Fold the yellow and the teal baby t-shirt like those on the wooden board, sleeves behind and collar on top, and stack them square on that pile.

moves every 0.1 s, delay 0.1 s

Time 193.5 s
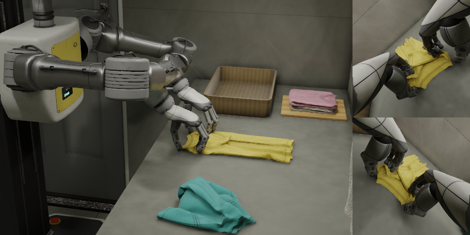C523 R512677617507600500600493497041t514522634i525580635m506579635r489580631e473596538 L520677645507600497408507537042t514478634i525420635m506420635r489420632e505639744

R500502500t501504500i500496500m500496500r500495500 L500502500t501495500i500505500m500505500r500505500
R502502500 L502502499r500505500
R503502500i500496500m500496500r500495500 Li500505500m500505500r500506500
R503502500t501504500i500496500m500496500r500495500 L502502499t501495500i500505500m500505500r500506500
R502502500i500496500m500496500r500495500 L503502499i500505500r500506500
R502502500t501504500m500496500r500495500 L503502499t501495500i500505500m500504500r500506500
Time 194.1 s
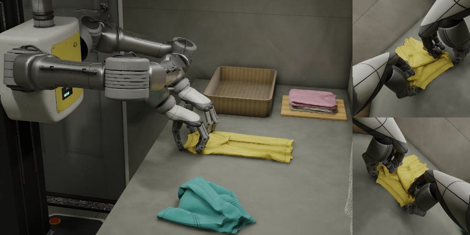C523 R513677617507600500600493496034t514524634i525574635m506574635r489573631e473596538 L521677645507600497408507537031t514475634i525427636m506427635r489428632e505639744

R503502500t501505500i500496500m500496500r500495500 L502502499t501495500i500506500m500504500r500506500
R503502499t501505500m500496500r500495500 L502502499t501495500i500506500m500504500r500506500
R503502499t501506500i500497501m500496501r500495500 L502502499t501495500i500506500m500504501r500506500
Rt501506500i500497501m500496501r500495500 L502502499t501495500i500506500m500504501r500506500
R502502500t501506500i500496501m500496501r500495500 L502502499t501495500i500507500m500504501r500506500e501497498
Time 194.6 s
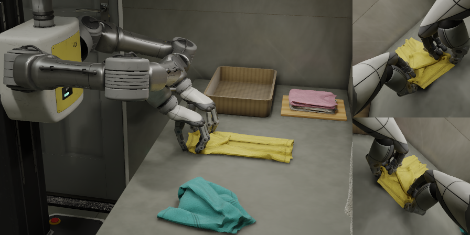C523 R514677617507600500600493497024t515528634i525568635m506568635r489565631e473596538 L523677644507600497408508538019t515469634i525434636m506434635r489437632e505639744

R503502500t501506500i500495500m500495500r500495500 L501502499t501495500i500507499m500505500r500506500
R502502500t501505500i500494500m500495500r500495500 L501502499t501495500i500507499m500505500r500506500
R502502500t501506500i500495500m500495500r500495500 L501502499t501495500i500507499m500505500r500506499
R502502500t501506500i500495500m500495500r500495500 L501502499t501494500i500506500m500505500r500505499
R502502500t501507500i500494500m500495500r500495500 L501502499t501493500i500506500m500505500
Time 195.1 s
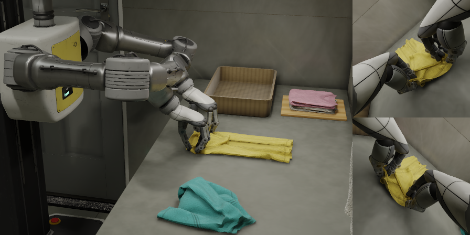C523 R516677617508600500600492497010t516535635i525561636m506560635r489557631e473596538 L524677644507600496408508538006t516464635i525443636m506441635r489447631e505637744

Rt501508500i500494500m500495500r500495500 Lt501496500i500506499m500506500r500501500
Rt501509499i500494499m500495500 Lt501496499m500506500
Rt502509499i500494498m500494500 Lt502487496i498505498m500503498
Rt501511497i499494498m500497499 Lt503473491i496511496m500506496
Rt503524492i497488496m500494497 L499503500t505463484i495517492m499509494
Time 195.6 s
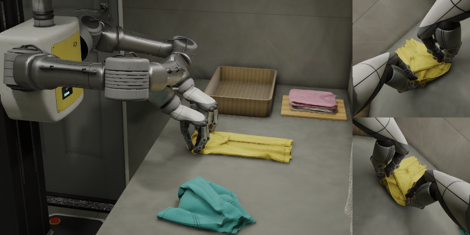C523 R517677617508600501600492497002t516538636i525555636m507556637r489551631e473596538 L525677643507600496408508538002t516463636i525446635m507444636r489449631e506637744

Rt505535485i495482492m499490494 Lt505461483i495519491m499510495
Rt505539482i495479490m499488494 Lt505462483i495520491
Rt505538482 Lt505463483
Rt505538482i494480491 Lt505463483
Rt505538482 Lt505462483m499511495
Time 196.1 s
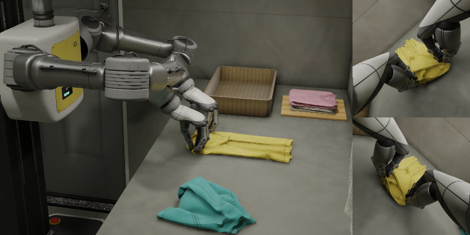C523 R516677617508600501600492497000t517540636i525555636m506556636r489551631e473596538 L525677643507600496408508538000t517461635i526447635m506444635r489448631e505637744

R499502499t505538482 Lt505462483
R499499499t505538482 L500499500502499500500t505462483
R500496499499501501500t505538482 L500496500t505462483
R500491499499502502500t505538482 L500492500501498501500t505462482
R500485499t505538482 L500486500501498501500t505462482
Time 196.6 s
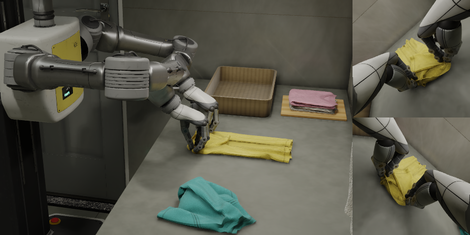C523 R517676617507600500600493497000t517540636i526554636m506556636r489551631e473595537 L525676644506600497408507538000t517461636i526447635m506444636r489448631e506637744

R501482499499502502500t505538482 L501483499502498501500t505462482
R503481499499503502500t505538482 L502482499502497501500t505462482
R504480499499503502500t505538482 L504482499t505462482
R505480499t505538482 L504482499503498500500t505462482
R507480499498502502500t505538482 L505483498503498500500t505462482
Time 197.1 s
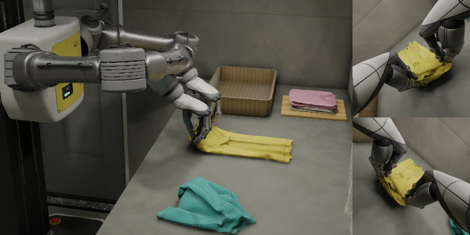C523 R518667616505600501600495495000t517540636i526554636m506556636r489551631e471590536 L526668643503600497407504536000t517461636i526447635m506444636r489448631e508632743

R508481499498502503500t505538482 L507483498503498500500t505462482
R510482499t505538482 L509484498503498500500t505462482
R512482499498502503500t505538482 L510484497503498500500t505462482e506485492
R513483498498502503500t505538482 L511486497503498500500t505462482e506484490
R513484498498502504500t505538482 L511487497504498500500t505462482
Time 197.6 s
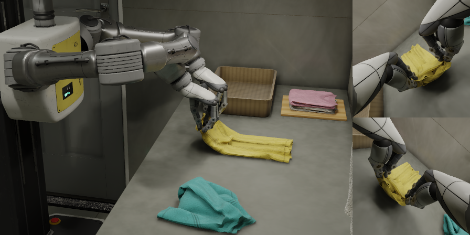C523 R523658615502600502600498495000t517540636i526554636m506556636r489551631e469585536 L531659642499600497407500536000t517461636i526447635m506444636r489448631e509625742

R513485498t505538482 L511487497504498500500t505462482
R515485498499503504500t505538482 L512487496504498500500t505462482
R516486498498503505500t505538482 L513489496504498500500t505462482
R517487498498502505500t505538482 L514490496504499500500t505462482
R518489498498503505500t505538482 L515491496504499500500t505462482
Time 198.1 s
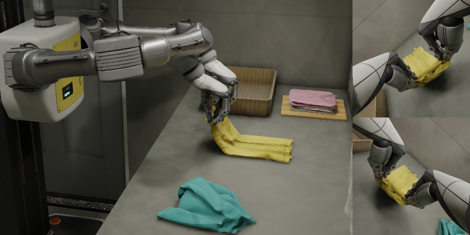C523 R532651613498600502600502496000t517540636i526554636m506556636r489551631e469583536 L539652641493600499407494536000t517461636i526447635m506444636r489448631e511618738

R518491497498503505500t505538482 L515493496504498500500t505462482
R518493497498503506500t505538482 L515495495504498499500t505462482
R518494497497503506500t505538482 L515496495504499499500t505462482
R519494497497503505500t505538482 L515497495504499499500t505462482
R519495498497503505500t505538482 L515497495505499499500t505462482
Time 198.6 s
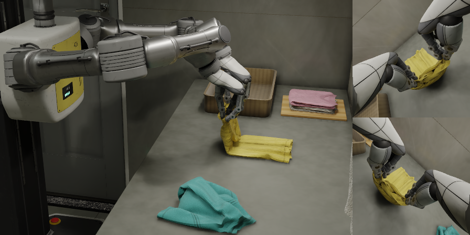C523 R541648611493600503600507496000t517540636i526554636m506556636r489551631e471584538 L548650639487599500407488536000t517461636i526447635m506444636r489448631e513616734

R518496498497503506500t505538482 L514497496505498498500t505462482
R516497498t505538482 L512498496505498498500t505462482
R512498499497503505500t505538482 L508499496t505462482
R508499500t505538482 L505499497504499497500t505462482
Rt505538482 L501499498504499496500t505462482
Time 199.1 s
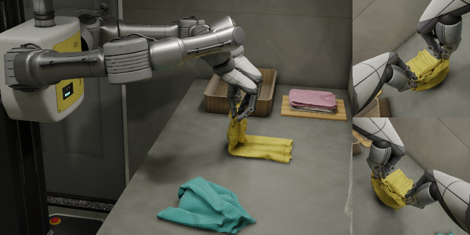C523 R549647609489599503599511497000t517540636i526554636m506555636r489551631e473586541 L555650637483599501408484535000t517461636i526447635m506444636r489448631e514614730

Rt505538482 Lt505462482
Rt505538482 L497499498t505462482
Rt505538482 Lt505462482
Rt505538482 Lt505462482
Rt505538482 Lt505462482
Rt505538482 Lt505462482
Rt505538482 Lt505462482
Rt505538482 Lt505462482
Rt505538482 Lt505462482
Rt505538482 Lt505462482
Rt505538482 Lt505462482
Rt505538482 Lt505462482
Rt505538482 Lt505462482
R502498500498503504500t505538482 L499499499503499497500t505462482
R503497499500503504500t505538482 L500498499501500498500t505462482
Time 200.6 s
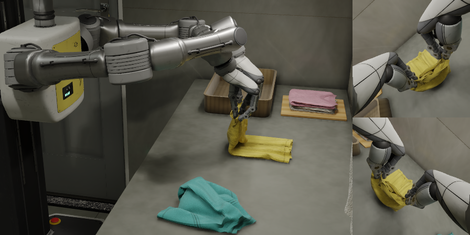C523 R549647609489599504599511497000t517540636i526554636m506555636r489551631e473586541 L555649637484599501408484535000t517461636i526447635m506444636r489448631e514615730

R504497497503502504500t505538482 L503498500498500499500t505462482
R506498495506501503500t505538482 L506498502495500501500t505462482
R509499494506501503500t505538482 L509499502495500502500t505462482
R511500495505501502500t505538482 L512500500497500502500t505462482
R513503497503500502500t505538482 L513502498498500502500t505462482
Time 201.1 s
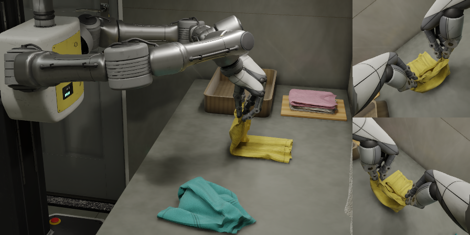C523 R552646608485598512599516496000t517540636i526554636m506555636r489551631e473589540 L558649637481598495408484536000t517461636i526447635m506444636r489448631e513616732

R515505497502500502500t505538482 L514503497499500502500t505462482
R516506497502500502500t505538482 L515505497499500502500t505462482
R516507496502501501500t505538482 L515506497499499502500t505462482e502502489
R515508496502501501500t505538482 L514507497499499502500t505462482e501501491
R514508496502500501500t505538482 L513507498499500502500t505462482
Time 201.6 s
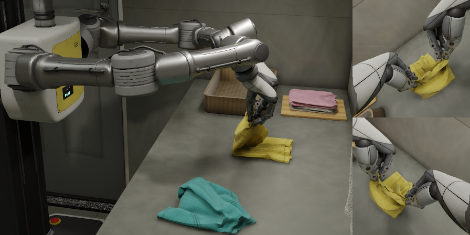C523 R560650606481597516598520497000t517540636i526554636m506555636r489551631e477595544 L566652636477597493409481537000t517461636i526447635m506444636r489448631e514617727

R513509498501500501500t505538482 L512508498500500502500t505462482
R513510497500501501500t505538482 L511509498t505462482
R512510498500500502500t505538482 L511510497500500501500t505462482
R511511498500500502500t505538482 L511510498500500501500t505462482
R511513498t505538482 L510511498501500501500t505462482
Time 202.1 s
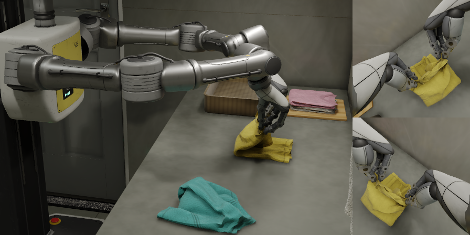C523 R569656604477596518597524497000t517540636i526554636m506555636r489551631e482601550 L573657634473596493410477537000t517461636i526447635m506444636r489448631e515618721

R510514497500500501500t505538482 L508512498501500502500t505462482
R508513498500500501500t505538482 L507512498t505462482
R507513499t505538482 L507512498t505462482
R506514499t505538482 L506512499t505462482
R506515498t505538482 L505512499t505462482
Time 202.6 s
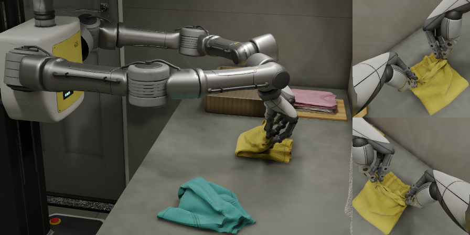C523 R574663603475595518597526497000t517540636i526554636m506555636r489551631e484605555 L578664633470595494410475536000t517461636i526447635m506444636r489448631e515620716

R504514499t505538482 L504512499t505462482
R503512499t505538482 L503511499t505462482
R502509500t505538482 L502508500t505462482
R501506500t505538482 L501505500t505462482
R499503500t505538482 Lt505462482
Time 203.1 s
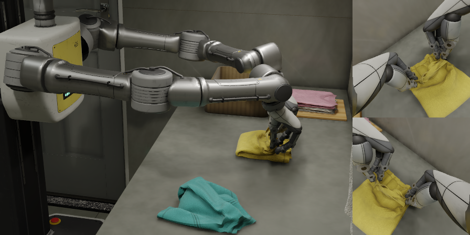C523 R577670603475595519597526497000t517540636i526554636m506555636r489551631e485610558 L581670633470595494410475536000t517461636i526447635m506444636r489448631e515623714

Rt505538482 L499500500t505462482
Rt505538482 Lt505462482
R499499500t505538482 Lt505462482
Rt505538482 Lt505462482
Rt505538482 Lt505462482
Rt505538482 Lt505462482
Rt505538482 Lt505462482
Rt505538482 Lt505462482
Rt505538482 Lt505462482
Rt505538482 Lt505462482
R499499500500500498500t504531486i495486493m499493495r500503500 L499499500499500499500t504468486i495513494m500507496r500497501
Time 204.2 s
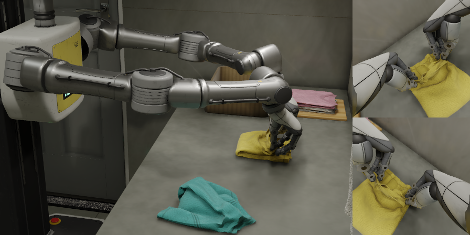C523 R577671603475595518597526497000t517540636i526554636m506555636r489551631e485610558 L581671632471595493410475536000t517461636i526447635m506444636r489448631e515624714

R501499499500501496500t501512494i498501498m500505498r500508500 L501499500499499497500t501488495i498498499m501495499r500492500
R501499499499501495500t498492499i501514501m500512500r500519500 L502499500498499495500t499507498i500485500m501485500r500481501
R501499500499501494500t498485499i504516500m501516500r500522502 L502500500498499494500t498514499i500482499m501487499r500484500
R502499500500500494500t497482500i502517499m500517501r500514500 L501500501498499494500t497517500i499483499m500486500r500491499
R502500499500500494500t498490500i500508499m500509500 L501499500498499494500t498509501i499491500m500493500r500493499
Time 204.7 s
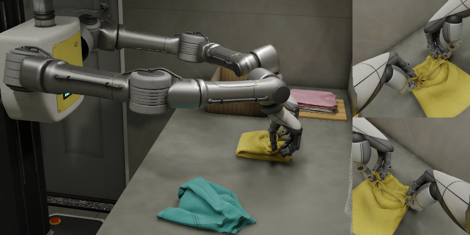C523 R579671602484597518598518495021t516533634i525570636m506568635r489572632e484610555 L582671632478597490408482536021t516468634i526431635m507431635r489431632e515626717

R501500499500501494500t500497500m500503500r500501499 L502500500498499495500t500502500i500498500m500497500r500495500
R501499500500501494500t500501500i500499500m500499500 L502500500498500495500
R501499500500501494500i500499500 L501500500498500494500i500501500m500501500
R501499500500501494500i500499500 L501499499497499494500
R501499499499501494500 L502500500497499495500e499504503
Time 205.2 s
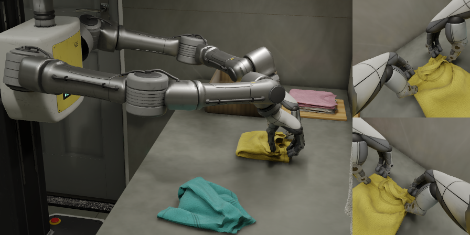C523 R580672602493598518600508494031t515527634i525574635m506574635r489574632e483610552 L584671632487598487407492535031t515473634i525426635m507426635r489426631e514628720

R501499500500501494500 L502500500498499495500
R501499500500500496500 L501499500499499496500
hold
L499499500
hold
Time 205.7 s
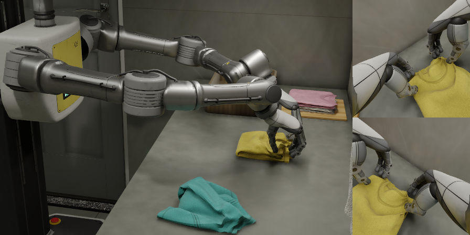C523 R582672602501599517600500494030t515527634i525574635m506574635r489574632e482609549 L586672632494599484406500534031t515473634i525426635m506426635r489426631e513630722

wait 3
R498499501
hold
hold
R502499500500500499500 L502499499
R506499499 L506500498499500499500
R509500498500500499500 L510500497499500498500
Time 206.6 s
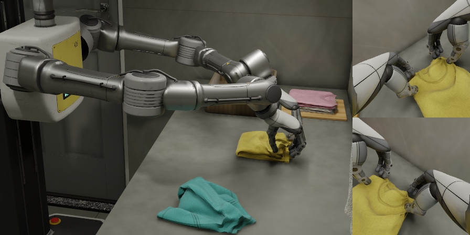C523 R582672602502598517600499494030t515527634i525574635m506574635r489574632e482610550 L586672631494599484406500534031t515473634i525426635m506426635r489426631e513630721

R511500498500500498500 L513500497499500498500
R513500497500500497500 L515499496499500497500
R513499497500501497500 L514499496
R511496497500501497500 L513496497500500498500
R509492497 L512491499500500498500
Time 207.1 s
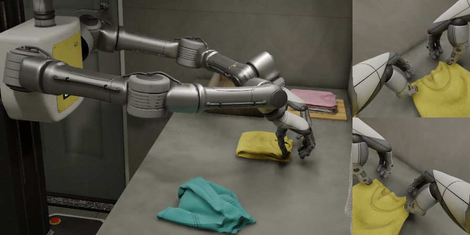C523 R589672600505598517600497493031t515527634i525574635m506574635r489574632e484612554 L594672629498598482406504534031t515473634i525426635m506426635r489426631e514630716

R506486497499500499500 L508485500
R502481499499499500500 L504482501
R497480500 L499481502500500500500
R493481501499499501500 L494481503501500501500
R488482501499499502500 L489482503502500501500
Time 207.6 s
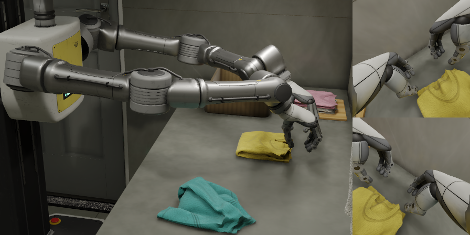C523 R592665599506598517600495494030t515527634i525574635m506574635r489574632e484609556 L598665629499598482406505534031t515473634i525426635m506426635r489426631e515626714

R485482503499499502500 L486482503502500501500
R483483503 L484483504502500501500e501490507
R482485503499499502500 L482485505e501490510
R481488504e497489494 L481489504501500502500
R481491505499499502500 L482492504501500502500
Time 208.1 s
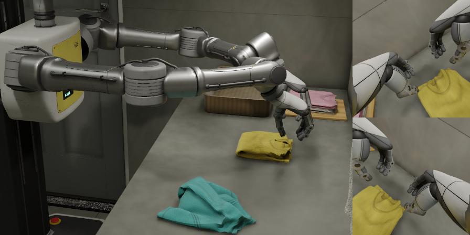C523 R585657600503599515600498495030t515527634i525574635m506574635r489574632e482602550 L591657631498599485406503534031t515473634i525426635m506426635r489426631e515621719

R482496504499498501500 L483495504
R482498503500498501500 L483498503501500501500
R482499503500498501500 L483499503
R481499504 L482499504
R481499504500498500500 L481500504
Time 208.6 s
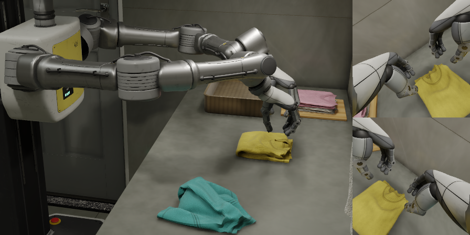C523 R575655602501599514600500498030t515527634i525574635m506574635r489574632e478598545 L582655633496599487406501534030t515473634i525426635m506426635r489426631e514620725

R481499504500498500500 L481499504
R480499504500498501500 L481499504
R480499505500498501500 L480499504
R481499504500498500500 L481499504
R483499503500498500500 L484499504
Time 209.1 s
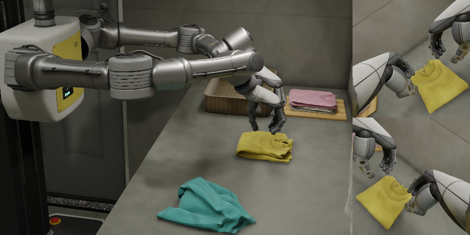C523 R564655604500599514600500502030t515527634i525574635m506574635r489574632e473595538 L571655635496599487406501534030t515473634i525426635m506426635r489426631e513622732

R487499503 L488499502
R491499502 L491500502
R495499501
R497499501 L498499501
hold
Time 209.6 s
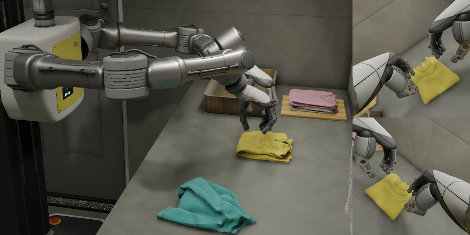C523 R559655605500599514600500503030t515527634i525574635m506574635r489574632e472594537 L566655636496599487406500534030t515473634i525426635m506426635r489426631e512623734

hold
R497500501500499500500 L497501500500500499500
R495502503501499499500 L494502500500499499500
R492504505501498498500 L491504500499498498500
R490506506501498497500 L489506500499497497500
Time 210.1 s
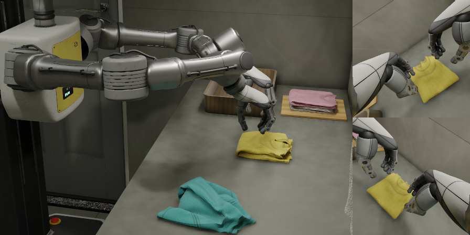C523 R558656606500599514600499504030t515527634i525574635m506574635r489574632e472594536 L565655636497599487406501533030t515473634i525426635m506426635r489426631e512623734

R489508506500498497500 L487508499499497497500
R488509506500497497500 L487509499498497497500
R489510506501497496500 L487510500498497497500
R490511506501497496500 L488511500499496497500
R491511505501497497500 L490512499499496497500
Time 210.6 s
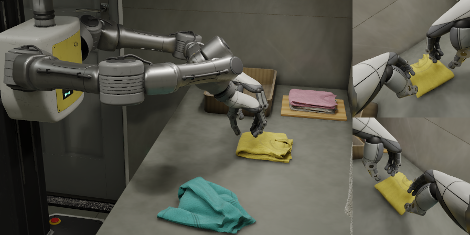C523 R553661610506599516599492509030t515527634i525574635m506574635r489574632e470596533 L559660636503599484404508527030t515473634i525426635m506426635r489426631e510629737

R492511504501498497500 L492512499499497497500e498510500
R494512503501498496500 L493512500499497497500
R495512502501497496500 L494511501499497497500
R496512501e500506499 L496512501499498497500
R497513500500500498500 L497513500499499498500
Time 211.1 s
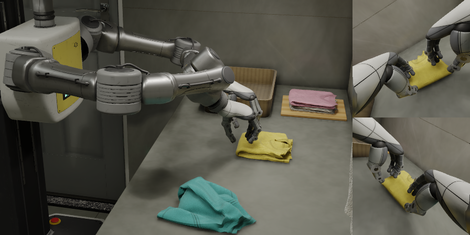C523 R550668611512598518598486514030t515527634i525574635m506574635r489574632e468601531 L555668636511598482403514521030t515473634i525426635m506426635r489426631e508637737

R498513501 L498514500499500498500
R498514501500500499500 L498514501
R498512501500500499500 L499513501500500499500
R498511500500500498500 L499511500500500499500
R498508500 L499508500
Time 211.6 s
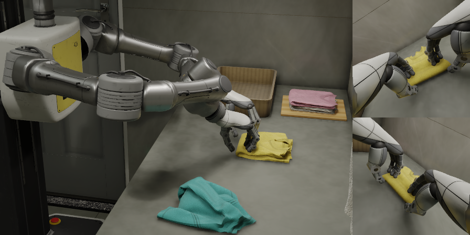C523 R550675611514597518598483514030t515527634i525574635m506574635r489574632e469605531 L555675636513597481404517521030t515473634i525426635m506426635r489426631e506642738

R499506501 L499505500500500499500
L499503501
hold
R499501500
Rm500500501
hold
Rt500499500r500499500 Lr500501500
Rt500503500i500496500m500497500r500495500 L500500500t500497500i500503500m500503500r500504500
R501501500i500495500m500495500r500495500 L501500500t501496500i500504500m500504500r500505500
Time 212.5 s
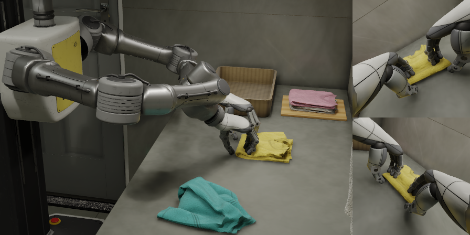C523 R550677611515597518597482514030t515527634i525574635m506573635r489574631e469606531 L555677636514597481404518521030t515473634i525426635m507426635r489426631e506643738

R502501501i500495500r500495500 L502500500i500504500r500505500
R501501501t500503500i500495500m500495500r500495500 L502500500t501497500i500504500m500504500r500505500
R501501500t500503500i500495500m500495500r500495500 L502500500t500497500i500504500m500504500r500505500
R501502500t500503500i500495500r500495500 L502500500i500504500r500505500
R502502501t501503500i500494500m500495500r500494500 L502501499t500497500i500505500m500504500r500505500
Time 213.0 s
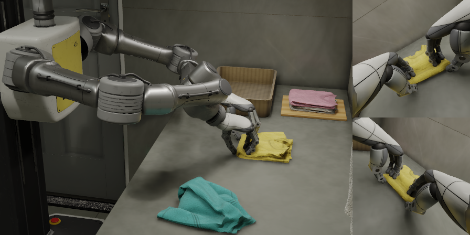C523 R551676612515597518597482514020t515531634i525567636m507568635r489567632e469606531 L556677636514597481404518521020t516468634i525432635m507432635r489434631e506643738

Rt501504500i500494500m500495500r500494500 L502501499t500497500i500505500m500504501r500505500
R501502500i500494499r500494500 L502500500t501497500i500505500r500506500
R502502500t501504500i500493499m500495500r500494499 L502500500t501496500i500505500m500504501r500506500
R502502500t501504500m500495500r500493499 L502501500t501496500i500505500m500504500r500506500
R501502500t501505500i500495500m500496500r500494499 L502501499t501495500i500506500m500505500r500506500
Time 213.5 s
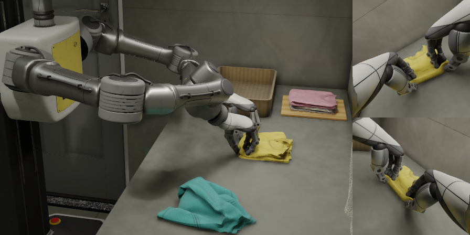C523 R553676612515597518597482514009t516535634i525558636m507561635r489558632e470606532 L558676635514597481404518521010t516465634i525439636m507438635r489443632e506643737

R500502500t501506500i499495500m500495500r500495500 Lt501494500i500506500m500505500r500505500
Rt501507500i499494499m500495500r500496500 Lt501495500i500507499
Rt501506499i499497499m500499500 Lt501495499m499501500
Rt502520494i497489496m499495498 L500502500t502481494i497511496m499505498
Rt504532487i496483493m499491496 Lt504468488i495516493m499509496
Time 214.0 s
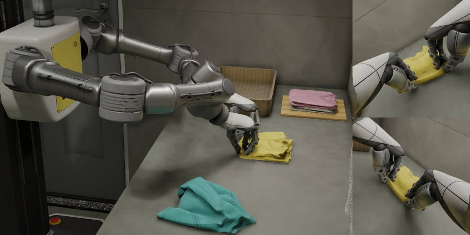C523 R553676612515597518597482514005t516535636i525553635m507559636r489553632e470606533 L558676635514597481404518521006t516465636i526445636m507441635r489448632e506643737

Rt505538483i495481491m499488495 Lt505463483i494520491m499511495
Rt505537483 Lt504464484
Rt505537484 Lt504465484i497521490
Rt505536484 Lt504466484m500509496
Rt505537484 Lt504465484
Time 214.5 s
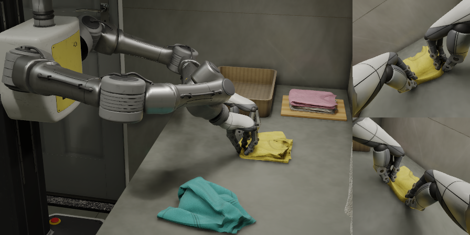C523 R553676612515597518597482514001t516538635i525552635m506557636r489552632e470606533 L558676635514597481404518521000t517460635i526445636m505443635r489448632e506643737

Rt505537484 Lt504465484
R500502499500500500500t505537484m499489495 L500500501t504466484m500510496
R500499499t505537484 L500498501t504466484
R500496499500500499500t505537483m500488494 L501495500499500499500t504466484
R501492499500500498500t505537483 L501491500499500498500t504466484e502495500
